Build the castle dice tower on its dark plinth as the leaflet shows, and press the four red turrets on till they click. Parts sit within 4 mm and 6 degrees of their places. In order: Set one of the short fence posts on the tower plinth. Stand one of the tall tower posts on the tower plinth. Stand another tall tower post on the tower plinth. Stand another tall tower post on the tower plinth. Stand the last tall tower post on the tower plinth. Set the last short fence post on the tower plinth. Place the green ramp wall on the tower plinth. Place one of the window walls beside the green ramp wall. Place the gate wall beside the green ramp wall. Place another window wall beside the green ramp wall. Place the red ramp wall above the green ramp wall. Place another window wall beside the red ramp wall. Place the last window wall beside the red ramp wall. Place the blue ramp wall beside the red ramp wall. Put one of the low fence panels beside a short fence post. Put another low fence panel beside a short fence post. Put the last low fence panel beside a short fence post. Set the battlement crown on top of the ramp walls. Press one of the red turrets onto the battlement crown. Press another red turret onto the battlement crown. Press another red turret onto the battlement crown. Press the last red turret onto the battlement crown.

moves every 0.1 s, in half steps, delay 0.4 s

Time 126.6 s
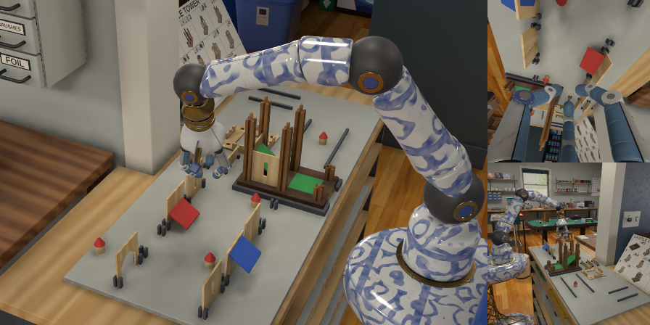C534 R486702538511595528415494552026t500479647i518510647m482510646e556618500

R421522423477420498500
R423528424480426501500
R429534430483436505500
R443538446488452504500
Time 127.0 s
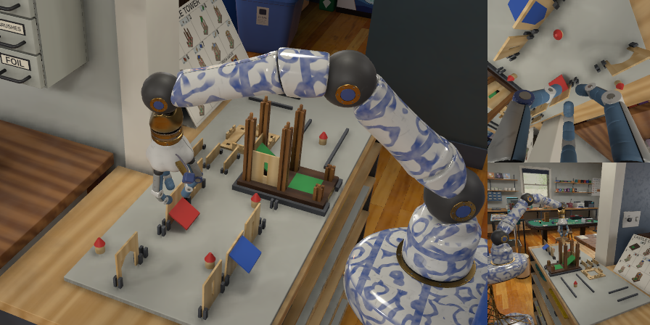C534 R470705521506599514400507496026t500479647i518510647m482510646e547626502

R462532465492470504500
R482518485
R495504496
R500500500497500501500
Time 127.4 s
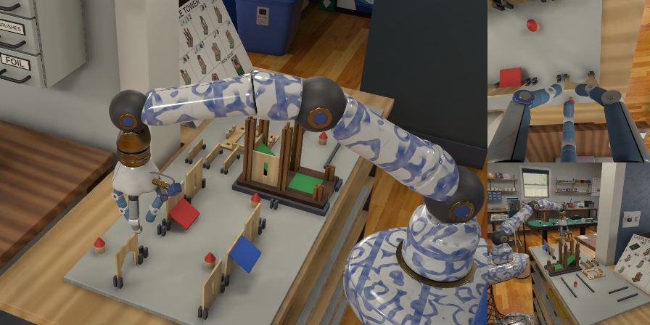C534 R454711505502600503415503448026t500479647i518510647m482510646e536639503

hold
hold
hold
R496520505
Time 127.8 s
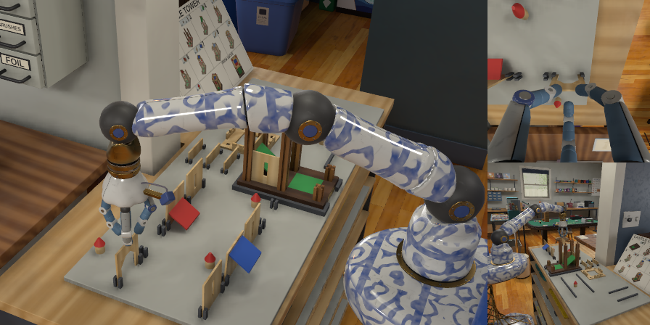C534 R451714501501600501420501440026t500479647i518510647m482510646e532646503

R494542506499500497500
R496548505
R497538501
R500520500
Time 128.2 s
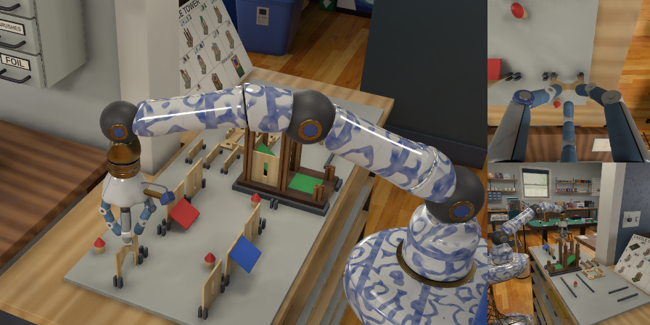C534 R451715502500600500420500440026t500479647i518510647m482510646e532645503

hold
hold
hold
Rt500506500i496497500m504498500
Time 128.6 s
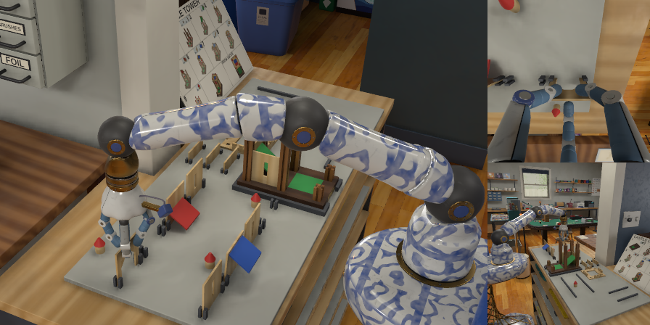C534 R450724502502600499420501440026t500479647i518510647m482510646e530649504

R497498501
Rt500506500i496497500m504498500
Rt500506500i495498500m504498500
Rt500506500i495498500m504498500
Rt500506500i495498500m504498500
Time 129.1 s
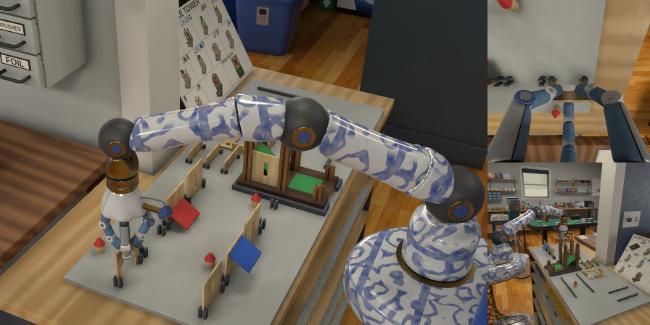C534 R450724502502600499420501440022t500482647i517509647m483509647e530650504

Rt500506500i495497500m504497500
Rt500506500i495497500m502499500
Rt500505499i495497499m500500499
Rt500503498i498499498m503498498
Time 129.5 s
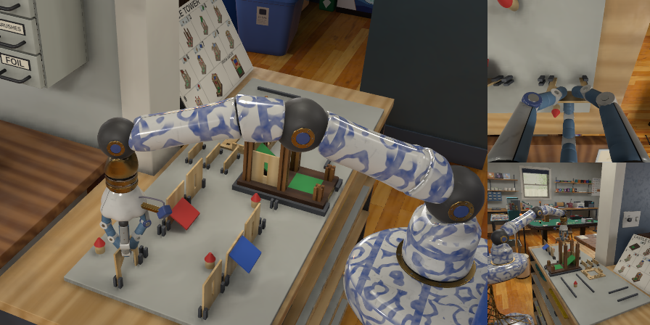C534 R450724503502600499420501440009t500489647i511507647m488507647e529650504

Rt500511493i488493492m514492492
R500498500t500519488i479488484m524486485
R500486500t500518489m522487485
R500474500i481489486
R502460501
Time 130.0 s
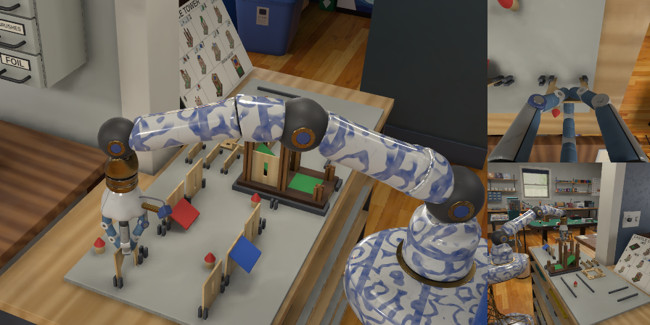C534 R450724503502600499420501440004t500493648i507504647m488507647e530650504

R502454501
R502466501
hold
hold
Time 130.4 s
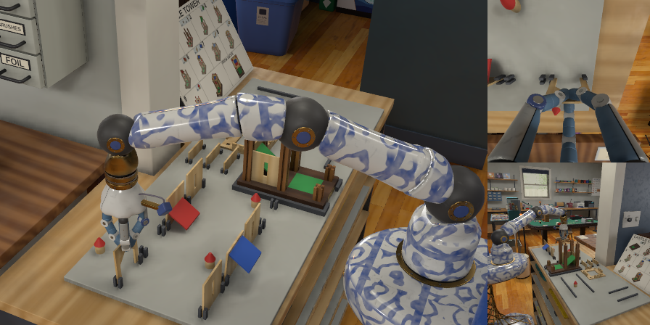C534 R450721503502600499420501440000t500494646i506503646m490506646e530649504

hold
R514476514
R532452530499500502500
R556438552t500518489i480489485m522486484
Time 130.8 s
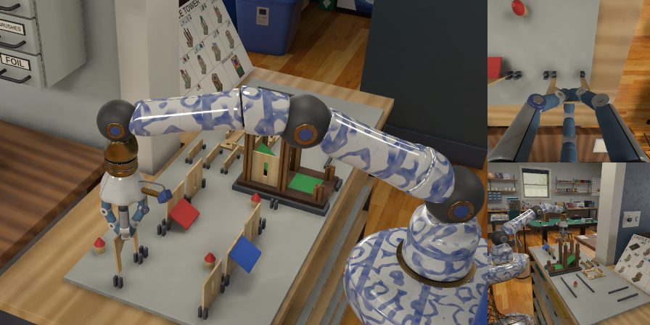C534 R450715503502600499420501440000t500494646i506503646m490506646e530648504

R572438566497500501500t500517490i481489486m521487485
R578442573497500501500t500518489i480488485m522486484
R581444576t500520487i478487482m525485481
R583448576499500502500t500522486i475486480m527484479
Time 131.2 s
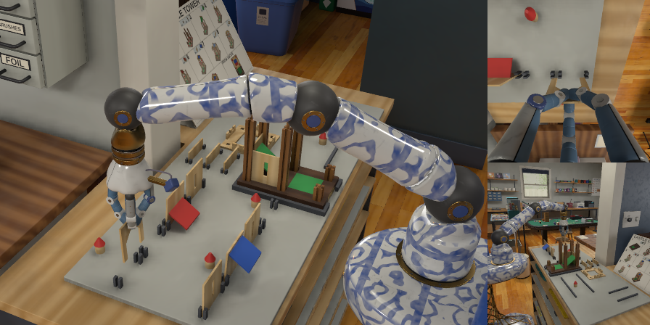C534 R454709507501600499420500440000t500494646i506503646m490506646e534642506

R585450577t500523484i474485478m528483477e575442516
R584452579497502501500e572452513
R584454579497502501500t500522485
R586454580m528483478
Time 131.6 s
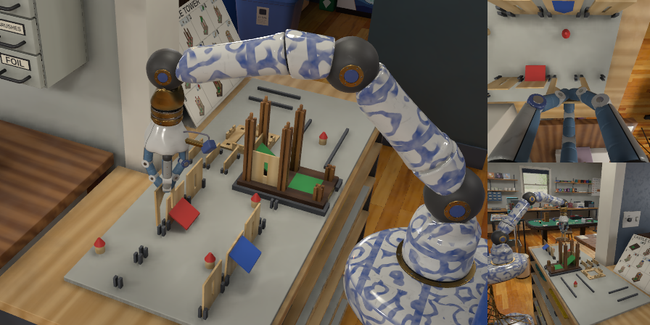C534 R470697522499600497420497440000t500495646i506503645m491506646e549624512

R586456580499500502500
R584458579497500501500
R584458581497500501500
R586460582497502501500
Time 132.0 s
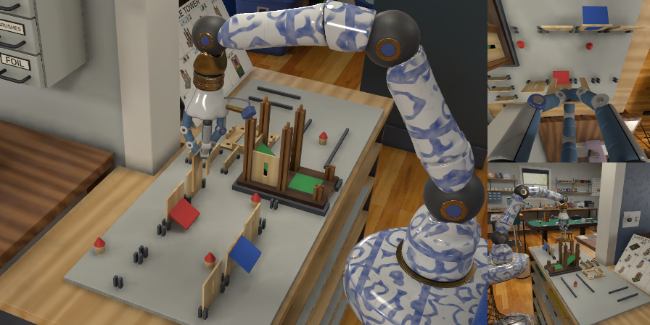C534 R488687538496600495420494441000t500495646i505503645m491506646e566613516

R586462580499502502500
R586464580
R586466580499500502500
R586468580
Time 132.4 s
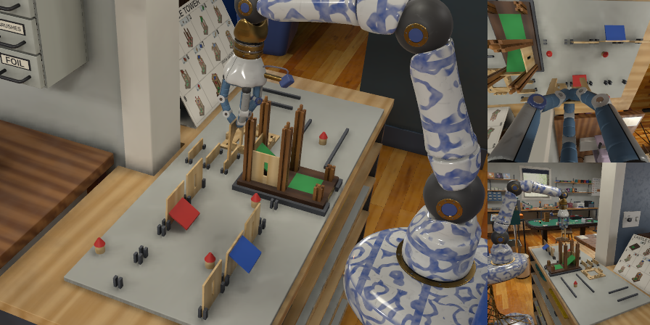C534 R506678555494600493420491441000t500495646i506503645m491506646e579607518

R586474580498500499500t500520487i477487482m525484481
R571488568t500517489i480489485m522486484
R554500551500500500500t500519488i478487483m524485482
R530504528t500518489i479488484m523486483
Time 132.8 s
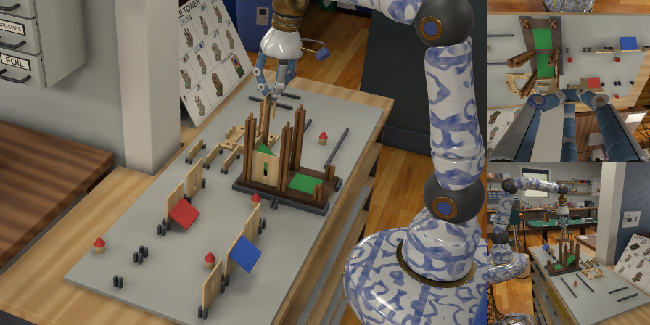C534 R524670572491599492419488442000t500495646i506503645m491506646e587605519

Rt500516490i482489486m521487485
hold
Rm521487486
hold
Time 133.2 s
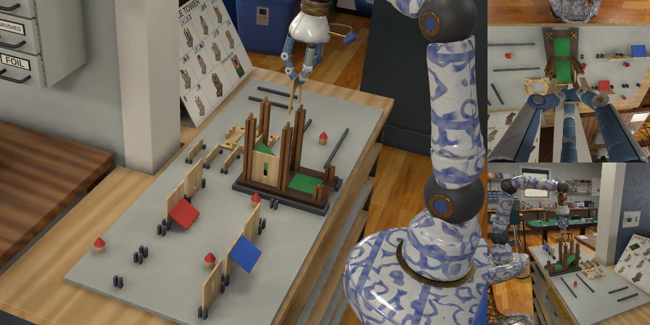C534 R538668584491599491419487442000t500495646i506503645m491506646e590605522

hold
hold
R498508499498502499500
R496518499497502497500
R496524501
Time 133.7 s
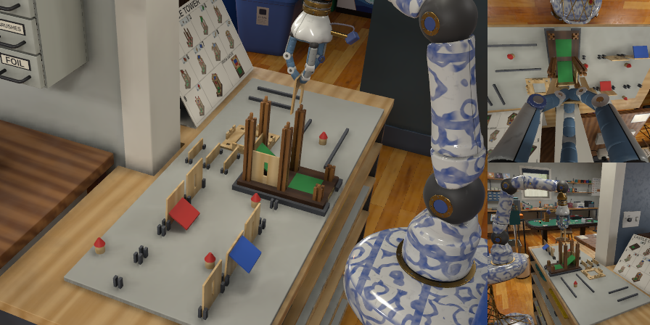C534 R538668585491599492419488442000t500495646i506503645m491506646e590605522

R498524499
R500514500
hold
R500500500
hold
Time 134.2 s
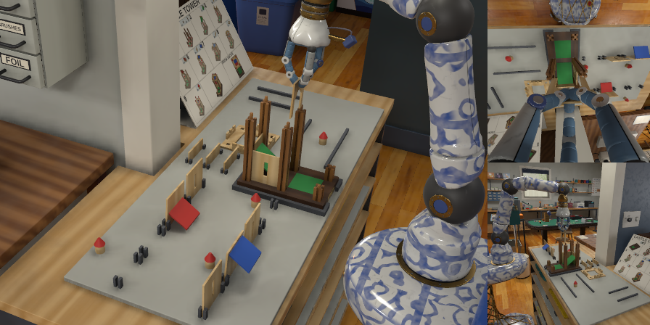C534 R538672585492599490419488443000t500495646i506503645m491506646e589605523

hold
hold
R500502500501502503500
hold
R502506501
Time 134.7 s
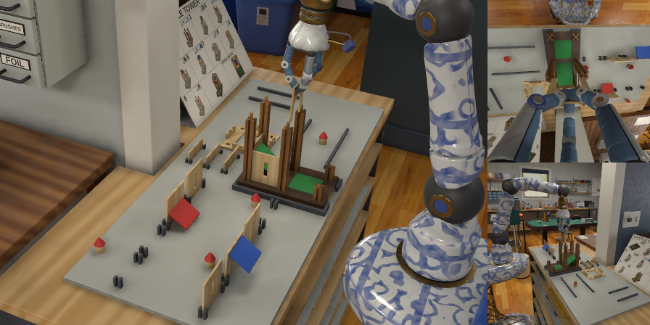C534 R538673584492599491419488443000t500495646i506503645m491506646e589605523

R501510503
R501510503
R501508503
R501508503
R499510502
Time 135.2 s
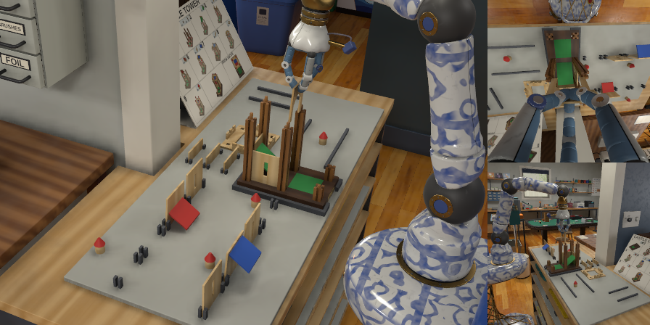C534 R538674584491599491418488444000t500495646i506503645m491506646e589605523

R500510500
R501508498
R501504498
hold
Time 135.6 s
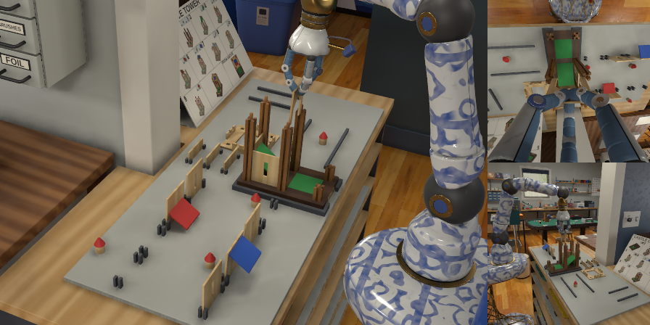C534 R538676585491599491418488444000t500495646i506503645m491506646e589605523

hold
R496514492510500497500
R492530487517500493500
R493542485516500497500t500517489i480489485m522486484
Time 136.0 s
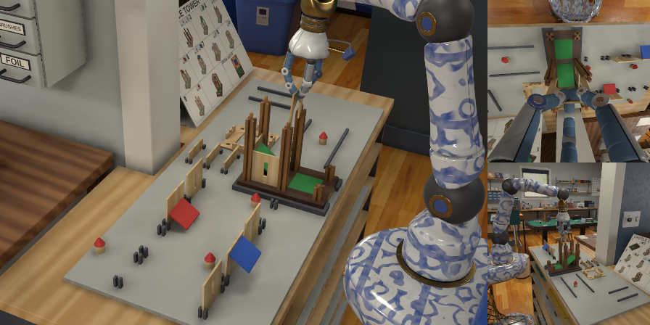C534 R538678585491599491418488444000t500495646i506503645m491506646e589605523

R498550493509500503500t500520487i478487482m525485481
R502554501509500512500t500517489i480489485m522486484
R502554501509500516500t500519488i478487483m525485482
R501554498508500520500t500521486i475486480m527483479
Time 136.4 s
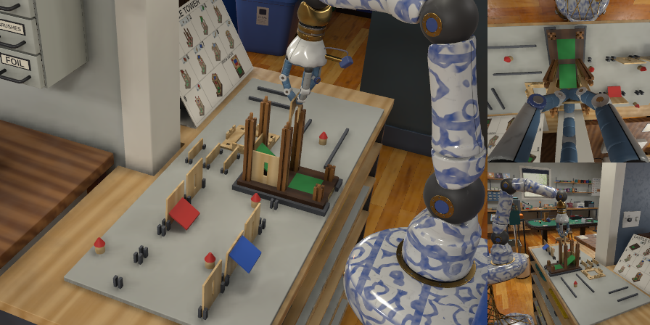C534 R537682583494600499418494443000t500495646i506503645m491506646e590605521

R501554498508500520500t500522485i474485478m528483477
R502554501510500520500t500517489i480489485m522486484
R502554501510500520500t500516490i481490486m521487485
R502554501508500518500
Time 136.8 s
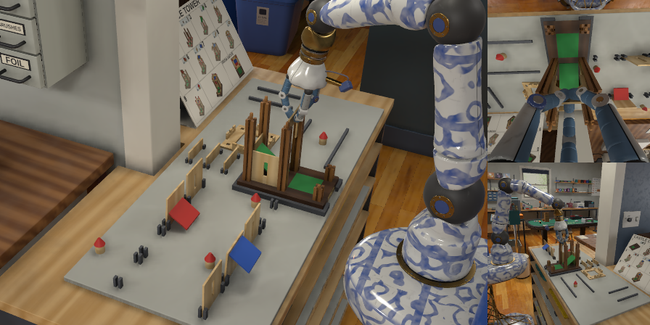C534 R537694583485599505419491442000t500495646i506503645m490506647e592604519

R502554501506500513500
R500554500504500508500
R497550501i481490487
R497538501
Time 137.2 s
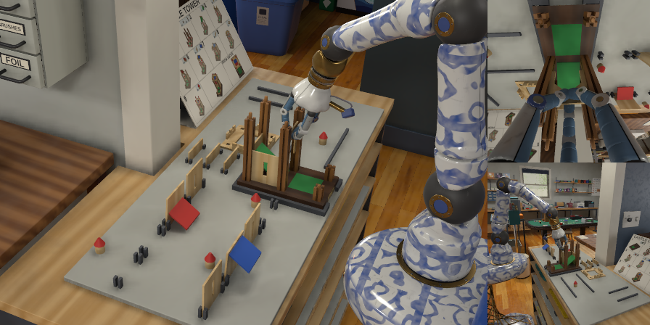C534 R537705583472595510421483442000t500495646i506502645m489507647e594603518

R497526501t500517489i480489485m524486482
R497514501t500520488i477488483m527484480
Rt500522486i475487480m529483477
Rt500522485i474486479m530482476
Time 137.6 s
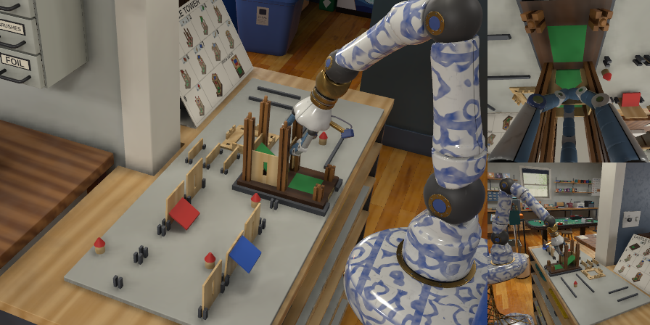C534 R538716583468594512421481441001t500494646i506502645m489507648e592604522

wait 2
R497500501t500514490i482491486m522486483
R497498501t500499497i497500496m507495493
Rt500488500i509506501m496502498
Rt500487501i510507502m494503499
